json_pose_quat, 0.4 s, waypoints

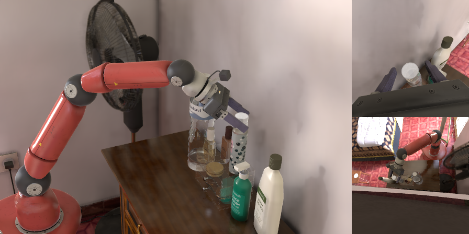R 344 -616 945, 35 -74 -58, -90 -43 0, 75. Camera -714 -1108 1619, 71 49 -50, 57 -82 2
{"arm": {"position": [0.344, -0.616, 0.945], "rotation": [0.245, 0.752, -0.472, 0.390], "gripper": 0.075}}

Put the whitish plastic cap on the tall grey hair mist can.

{"arm": {"position": [0.331, -0.590, 0.958], "rotation": [0.245, 0.751, -0.472, 0.390]}}
